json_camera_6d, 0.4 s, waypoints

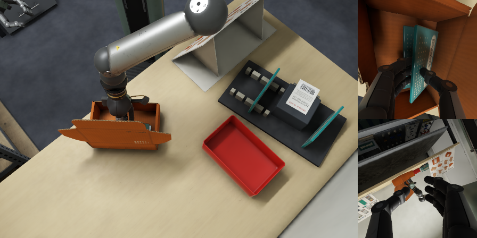R -604 -395 1144, 89 45 9, 46 -88 -12, 31, tips 0 -25 145, 23 23 147, 0 24 147, -23 24 146. L -190 24 1020, 1 68 73, -2 73 -68, 11, tips 0 14 145, 23 -14 148, 0 -15 147, -23 -15 147. Base. Camera 1838, -1 -35 -94
{"right": {"position": [-0.604, -0.395, 1.144], "rotation": [-0.026, -0.144, 0.989, 0.456, -0.882, -0.116], "gripper": 0.031, "thumb": [0.000, -0.025, 0.145], "index": [0.023, 0.023, 0.147], "middle": [0.000, 0.024, 0.147], "ring": [-0.023, 0.024, 0.146]}, "left": {"position": [-0.190, 0.024, 1.020], "rotation": [1.000, 0.011, -0.019, -0.021, 0.730, -0.683], "gripper": 0.011, "thumb": [0.000, 0.014, 0.145], "index": [0.023, -0.014, 0.148], "middle": [0.000, -0.015, 0.147], "ring": [-0.023, -0.015, 0.147]}, "base": [0.000, 0.000, 0.000]}

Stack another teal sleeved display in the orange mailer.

{"right": {"position": [-0.604, -0.395, 1.144], "rotation": [-0.026, -0.144, 0.989, 0.456, -0.882, -0.117], "gripper": 0.032, "thumb": [0.000, -0.025, 0.144], "index": [0.023, 0.024, 0.147], "middle": [0.000, 0.024, 0.146], "ring": [-0.023, 0.024, 0.147]}, "left": {"position": [-0.190, 0.024, 1.038], "rotation": [1.000, 0.011, -0.020, -0.021, 0.807, -0.590], "gripper": 0.034, "thumb": [0.000, 0.029, 0.144], "index": [0.023, -0.026, 0.146], "middle": [0.000, -0.027, 0.146], "ring": [-0.023, -0.027, 0.146]}, "base": [0.000, 0.000, 0.000]}
